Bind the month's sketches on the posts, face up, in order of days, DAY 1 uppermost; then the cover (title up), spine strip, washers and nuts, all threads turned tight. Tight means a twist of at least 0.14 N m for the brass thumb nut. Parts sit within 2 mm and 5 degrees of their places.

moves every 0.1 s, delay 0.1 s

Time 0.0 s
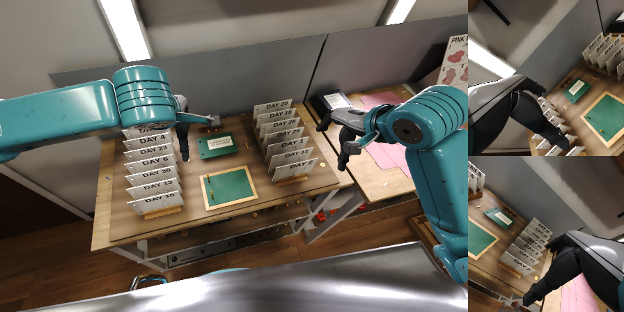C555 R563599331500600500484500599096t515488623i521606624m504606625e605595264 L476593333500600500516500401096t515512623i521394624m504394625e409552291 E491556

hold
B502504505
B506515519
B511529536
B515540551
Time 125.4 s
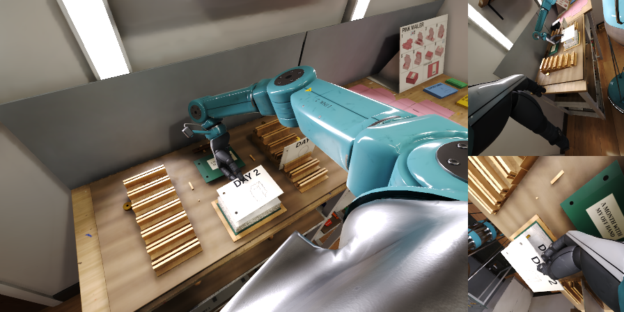C547 R510618343563511423494599509000t517542623i522555625m504554624e535555345 L393580233500600500469500405096t515512623i521394624m504394625e404532143 E458548

R500505500502499498500
R500505500503499498500
R499505500503500498500
R499504499503500497500
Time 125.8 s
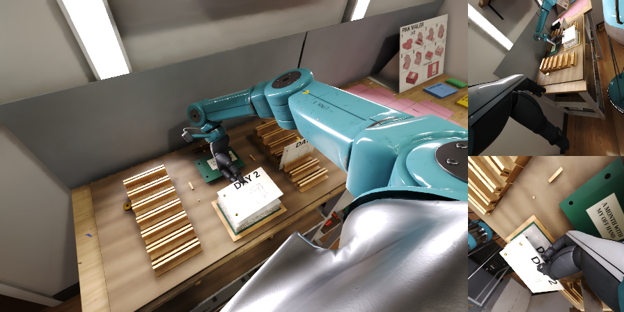C547 R510621343564512424497599513000t517542623i522555625m504554624e534556345 L393580233500600500469500405096t515512623i521394624m504394625e404532143 E458548

R500503499503500497500
hold
R500500501501500500500
hold
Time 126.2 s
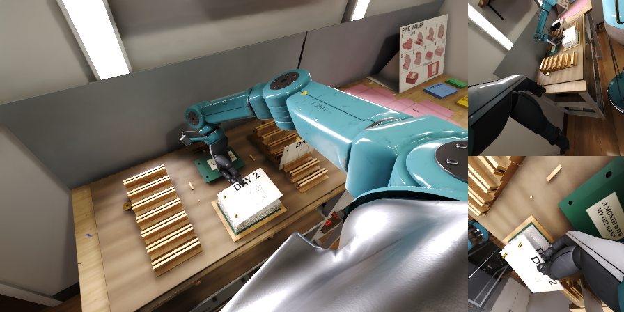C547 R510622342564512424500599516000t517542623i522555625m504554624e533556344 L393580233500600500469500405096t515512623i521394624m504394625e404532143 E458548

hold
R500500500503499502500t500513495i499493498m500494497
R500500500506499504500t500504498i500498499m500498499
R501499499510498506500t500499500i500501500m500501500
R502499498514498508500t500499500i500501500
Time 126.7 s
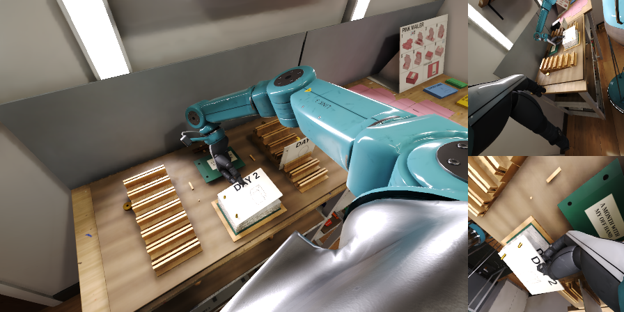C547 R510622342564518426497598520000t517542623i522556625m504554624e536554345 L393580233500600500469500405096t515512623i521394624m504394625e404532143 E458548

R501499498515498510500t500499500i500502500m500501500
R501500498515498510500t500498500i500503500m500501499
R501500498514499511500t500496500i500504500m500503499e526485503
R502501498514499512500m500503499
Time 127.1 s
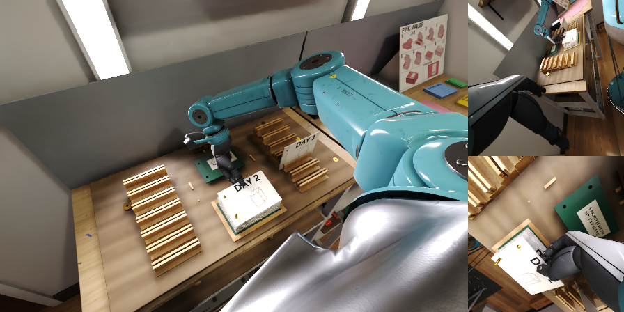C547 R510623342563542434483590540003t516540624i522558625m504557625e547548348 L393580233500600500469500405096t515512623i521394624m504394625e404532143 E458548

R502501498513499512500
R502501500512500511500
R503501506510500509500m500499500
R505501514507500506500
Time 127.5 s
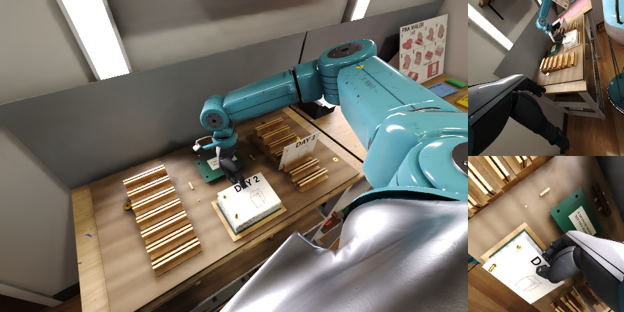C547 R510624342554564445468576557009t516536623i522561625m504560624e559544348 L393580233500600500469500405096t515512623i521394624m504394625e404532143 E458548

R507501521504500504500
R507499525503500502500
R505492522t500498500m500501501
R503482518502500499500t499497501
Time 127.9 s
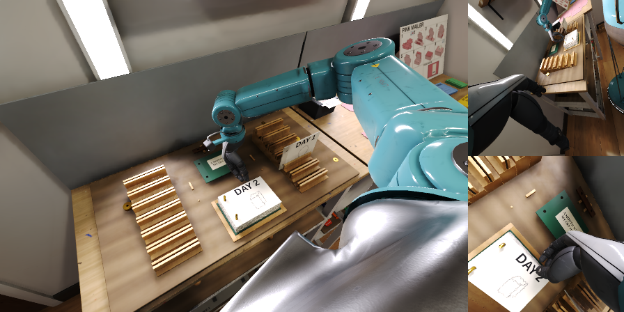C547 R513624350550572451463569562009t516536623i522561625m504559624e564543347 L393580233500600500469500405096t515512623i521394624m504394625e404532143 E458548

R504472511505499496500m500502501
R508466505508497494500t499498501
R522466506510496494500e519482496
R537467511512497496500t500499500
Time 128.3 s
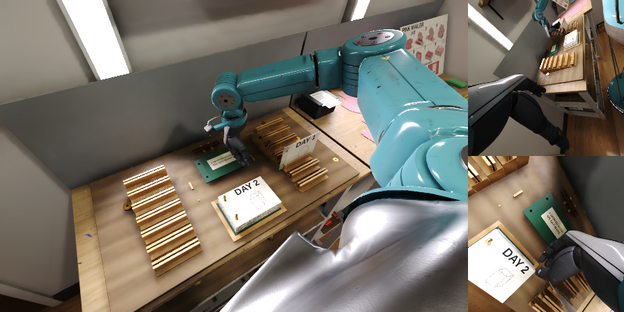C547 R515614356554573457464566567012t516533624i522561625m504561625e566539347 L393580233500600500469500405096t515512623i521394624m504394625e404532143 E458548

R545469514513497498500
R547473515513497501500
R545482516514498507500
R543491516514498513500
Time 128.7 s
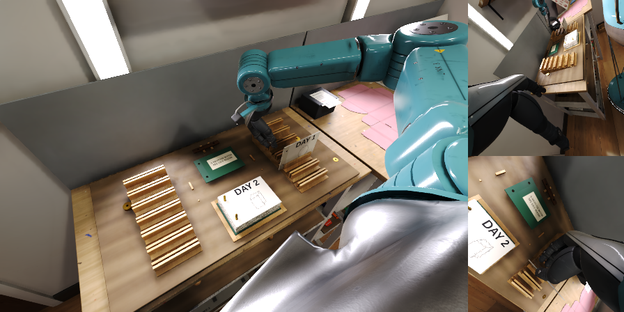C547 R533600362557578474462553576013t515532624i522561625m504561625e585534341 L393580233500600500469500405096t515512623i521394624m504394625e404532142 E458548

R542498515514498518500
R540503514514499520500
R535509512514500520500e542515443 Le500499500
R528515510513500518500
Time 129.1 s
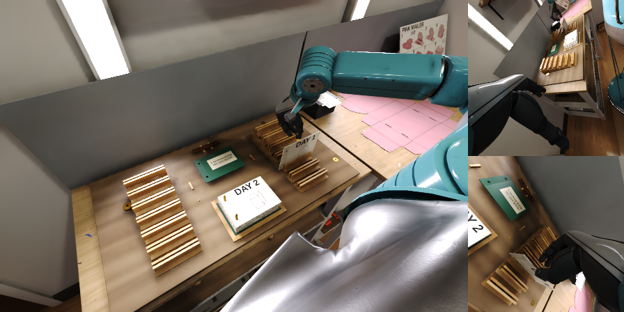C547 R550599369536593493451524584014t515532624i522561625m504561625e610539320 L393580233500600500469500405096t515512623i521394624m504394625e404532143 E458548

R518520507510500513500
R510522503507500508500
R504518501
R501512500
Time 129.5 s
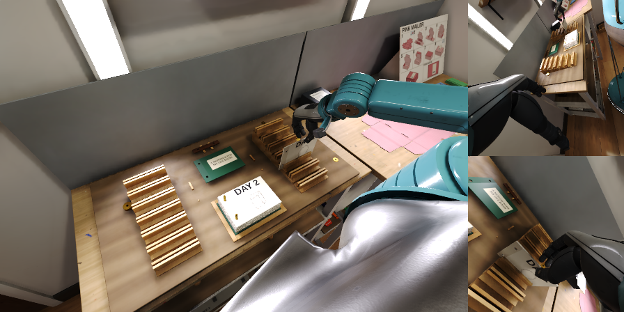C547 R558607373516598508448501586014t515532624i522561625m504561625e619543304 L393580233500600500469500405096t515512623i521394624m504394625e404532143 E458548

R500506500
hold
hold
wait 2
R500500500500500501500t501510499i500496500m500495500
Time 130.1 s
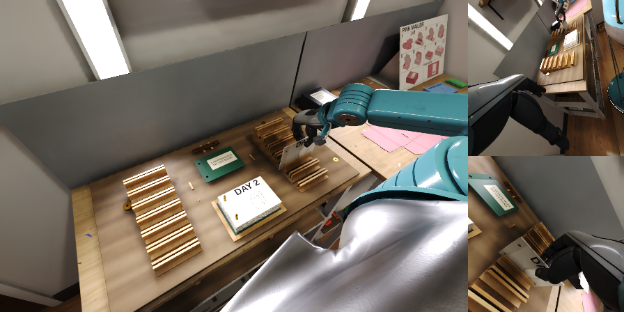C547 R558610373515598509448500586014t515532624i522561625m504561625e619543304 L393580233500600500469500405096t515512623i521394624m504394625e404532143 E458548

hold
Rt501510498i500496500m500494499
Rt501506499i499494499m500494499
Rt501507498m501493498
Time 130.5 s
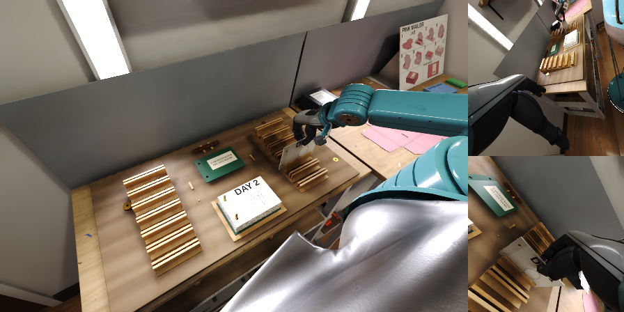C547 R558610373514599509448500586001t516541624i522557626m504556625e619543304 L393580233500600500469500405096t515512623i521394624m504394625e404532143 E458548

Rt501511497i499493498m501493497
Rt501514495i499491497m501491496
Rt501517493i500491496m500491495
Rt501518492i500491496
Ri500491496
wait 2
R500493500
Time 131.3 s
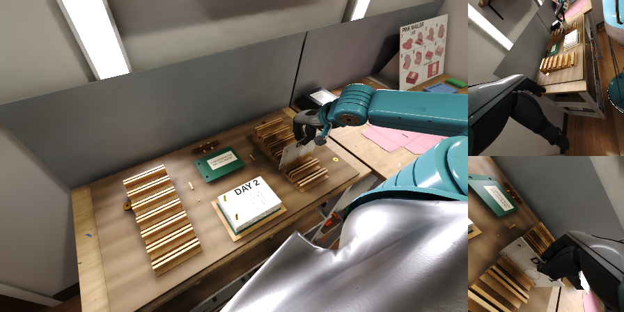C547 R558610373514599509448500586000t516542624i522554625m504554625e619543304 L393580233500600500469500405096t515512623i521394624m504394625e404532143 E458548

R499485501500501499500
R496472501497501498500e499498504
R492460501493500496500e494497514
R486451501488500493500e487494528
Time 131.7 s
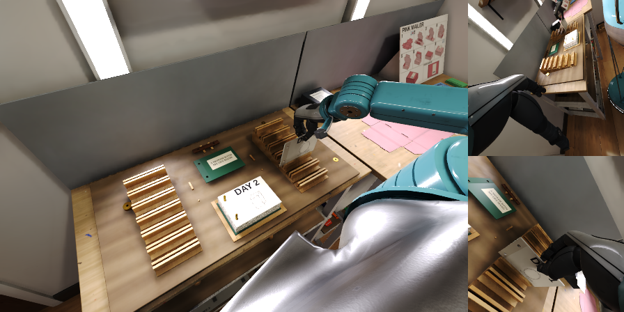C547 R558604373516598507449502586000t516542624i522555625m504554625e619542304 L393580233500600500469500405096t515512623i521394624m504394625e404532143 E458548

R479451498484500490500
R469467489481500488500
R460488479478500487500
R453504472477500487500
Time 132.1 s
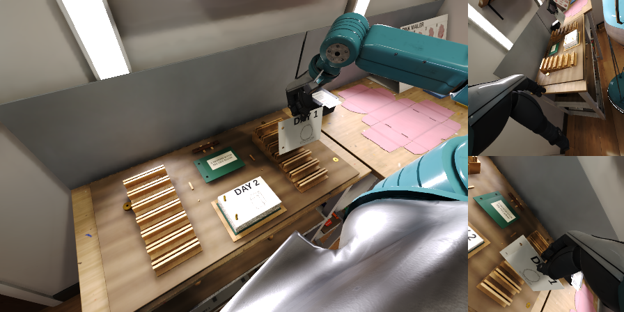C547 R549586371529595486451527583000t517542623i522555625m504554624e610538320 L393580233500600500469500405096t515512623i521394624m504394625e404532143 E458548

R450514469477500487500
R450519468477500486500
R453521470477500487500e438496534
R461526475477500488500
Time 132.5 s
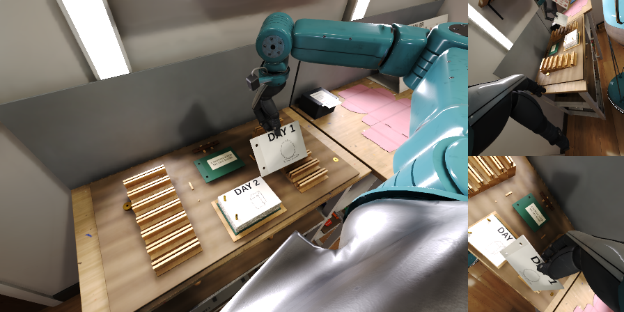C547 R530589356546577456460562567000t517542623i522555625m504554624e586534340 L393580233500600500469500405096t515512623i521394624m504394625e404532143 E458548

R469530482476501489500
R475535486475501489500
R478536488475500490500
R482535490477500490500
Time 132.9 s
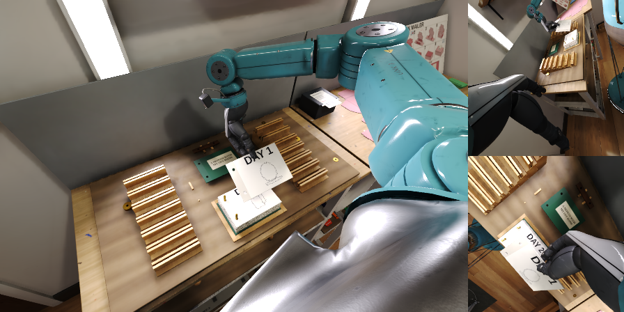C547 R516601347558547433474588539000t517542623i522555625m504554624e561538348 L393580233500600500469500405096t515512623i521394624m504394625e404532143 E458548

R486532493480501490500
R492524496485501492500
R497515499491500495500
R500506500
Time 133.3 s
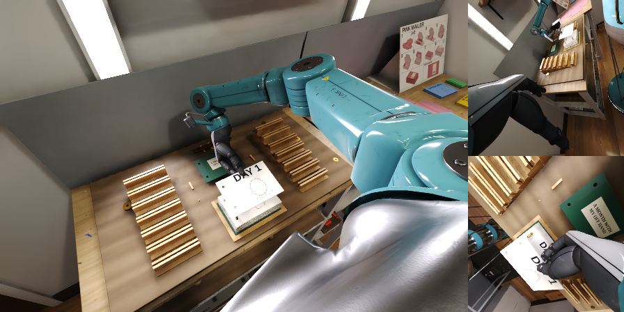C547 R510613343562515423488599510000t517542623i522555625m504554624e541551347 L393580233500600500469500405096t515512623i521394624m504394625e404532142 E458548

R501502500500500499500
hold
R500500501
hold
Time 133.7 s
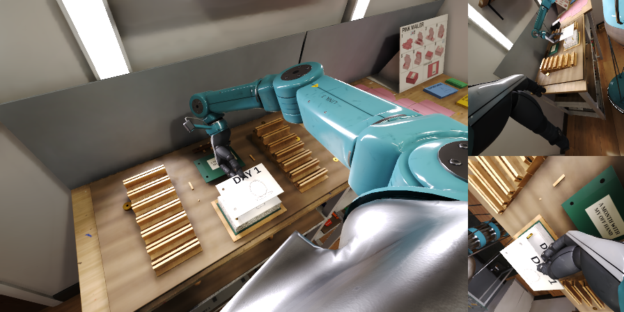C547 R510614343562511422491599507000t517542623i522555625m504554624e538553346 L393580233500600500469500405096t515512623i521394624m504394625e404532143 E458548

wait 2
R500501500501500499500
R500503500501499498500
R500506499502498496500
R500508499503498495500
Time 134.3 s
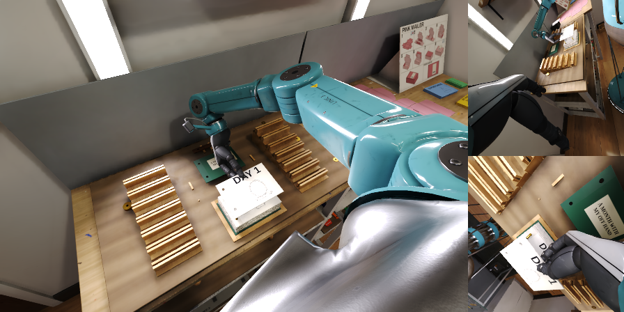C547 R510615343563512423492599508000t517542623i522555625m504554624e537553346 L393580233500600500469500405096t515512623i521394624m504394625e404532143 E458548

R500508499502499496500
R500507500501500498500
R500506500502500499500
R500505500502499499500
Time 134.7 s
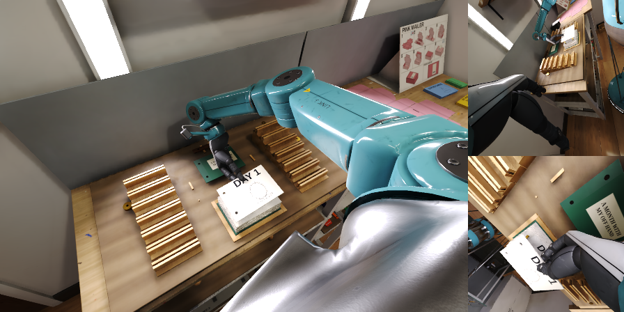C547 R510618343564510424497599511000t517542623i522555625m504554624e534555345 L393580233500600500469500405096t515512623i521394624m504394625e404532143 E458548

R500505499502499498500
R499505500503500498500
R499504500503500498500
R500502500503500498500
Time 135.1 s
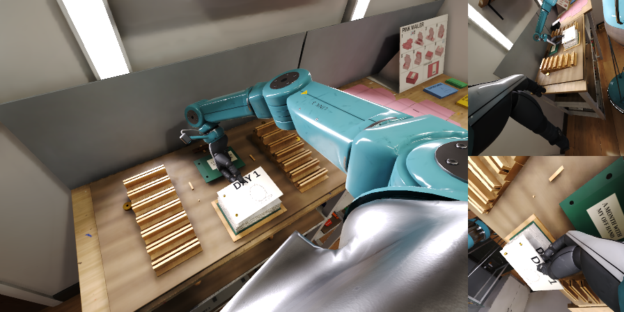C547 R510620342565511425500599515000t517542623i522555625m504554624e533556344 L393580233500600500469500405096t515512623i521394624m504394625e404532143 E458548

hold
R500500500
hold
hold
R500500500503500501500t500509497i499495498m500496498e504493502
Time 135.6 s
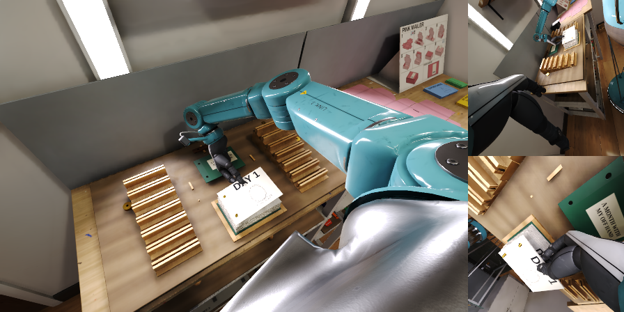C547 R510621342566512425501599517000t517542623i522555625m504554624e533556344 L393580233500600500469500405096t515512623i521394624m504394625e404532143 E458548

R501500499506499504500t501500500i500499500m500499500
R501499499510498507500t500499500i500501500m500501500
R501499498513498510500t500499500i500502500m500501500
R501499498514499511500t500499499i500502499m500502499
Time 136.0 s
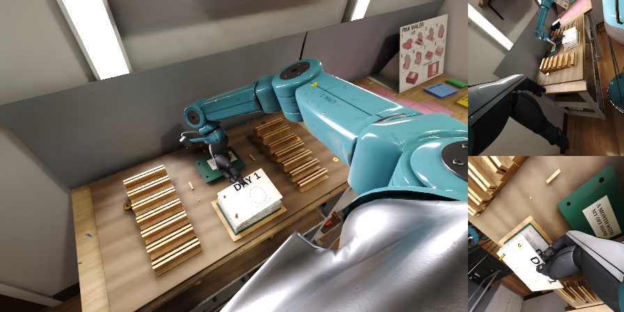C547 R510621342566525429494596528001t517540624i522556625m503556625e537552346 L393580233500600500469500405096t515512623i521394624m504394625e404532143 E458548

R501499498514499511500t500498500i500503500m500502500
R502500498514499512500t499493500i500504500m500505499
R502501498514499512500m501505500
R502501498513500512500i499502500m501503500
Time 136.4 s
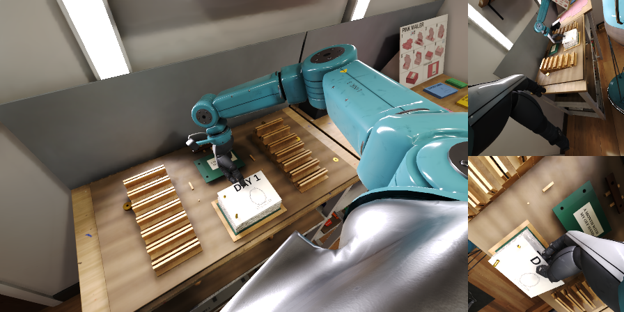C547 R510622342560551438477585547009t516536624i522560625m503560625e550546348 L393580233500600500469500405096t515512623i521394624m504394625e404532143 E458548

R502501500512500512500e524491499
R503501506510500509500
R504501513507500506500
R506501520504500503500
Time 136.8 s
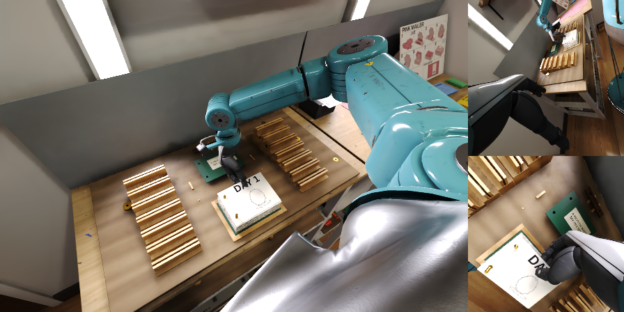C547 R511623343551569448465572560013t516533624i521561625m504562625e561543348 L393580233500600500469500405096t515512623i521394624m504394625e404532143 E458548

R507499525503500502500
R505491523
R501481518503500502500
R492475513508500504500
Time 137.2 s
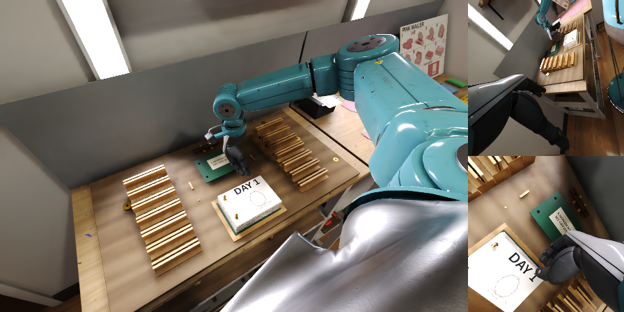C547 R513621353549572451463568563013t516533624i521561625m504562625e565542347 L393580233500600500469500405096t515512623i521394624m504394625e404532142 E458548

R485476510513500507500
R479486514517500510500
R475497520520500512500
R474505522521500514500e499501500
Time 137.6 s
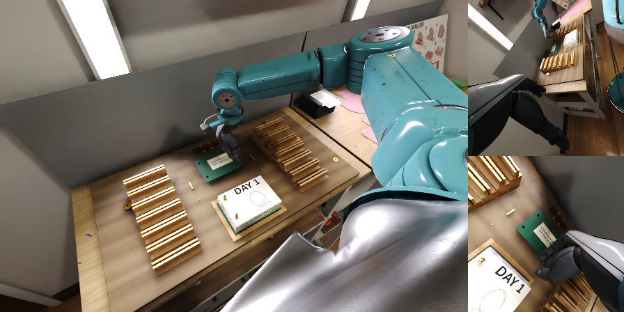C547 R506614360539586468456548575013t516533624i521561625m504562625e567538347 L393580233500600500469500405096t515512623i521394624m504394625e404532143 E458548

R476509521520500516500
R481513517517501519500
R486517513513502520500
R491515509509501517500
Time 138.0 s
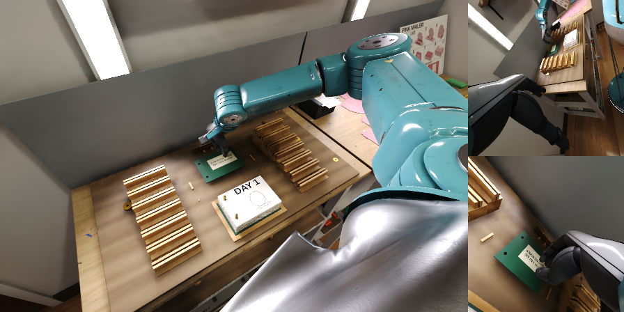C547 R495619369516599493449514585013t516533624i521561625m504562625e568541347 L393580233500600500469500405096t515512623i521394624m504394625e404532143 E458548

R495511506506501513500
R498506503
R500503501
R500501500500500501500
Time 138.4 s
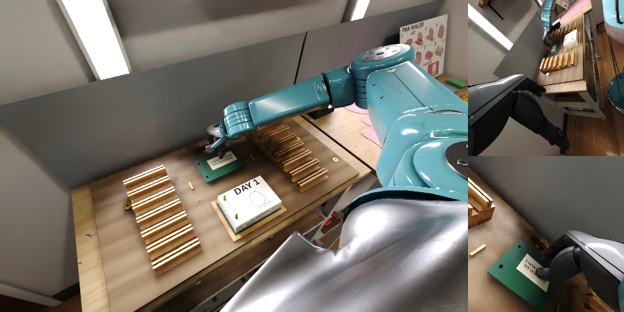C547 R492622372500600500449500586013t516533624i521561625m504562625e572545345 L393580233500600500469500405096t515512623i521394624m504394625e404532143 E458548

hold
hold
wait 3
R500500501
hold
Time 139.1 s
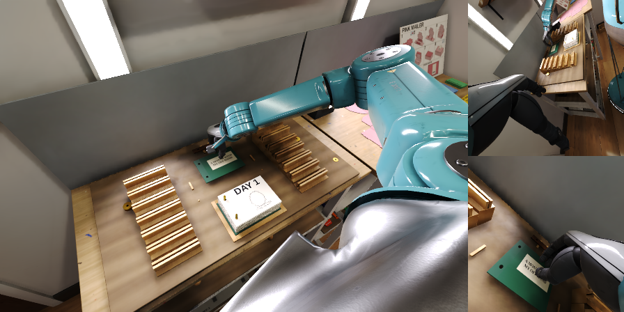C547 R492623372500600500449500586013t516533624i521561625m504562625e572545345 L393580233500600500469500405096t515512623i521394624m504394625e404532143 E458548

hold
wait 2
R499501499 B500498499
R497501498 B499497499
R495500498 B499496499
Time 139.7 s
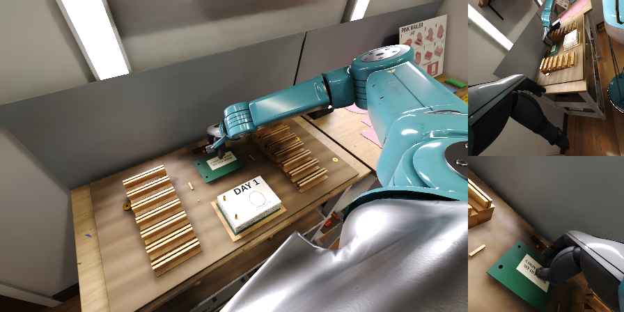C547 R492623372500600500449500586013t516533624i521561625m504562625e572545345 L393580233500600500469500405096t515512623i521394624m504394625e404532143 E458548

R494499496 B499495498
R492500495500499500500 B500494497
R490501495 B500493497
R489500495500499500500 B499491497
